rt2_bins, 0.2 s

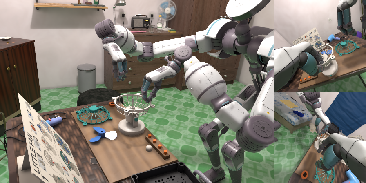R 786 -202 919, 0 0 -100, -5 100 0, 33, tips 22 32 153, 34 85 154, 9 85 154. L 724 7 876, 25 -1 -97, -96 -13 -25, 2, tips 21 -46 152, 33 -66 154, 9 -70 153. Base. Camera 1246 836 1338, -45 -80 -40, -88 47 5

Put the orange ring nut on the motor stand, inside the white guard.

0 130 122 110 128 128 91 144 128 123 128 128 134 128 128 134 128 128 128 128 128 128 128 255 128 128 128 128 128 128 128 128 128 128 128 128
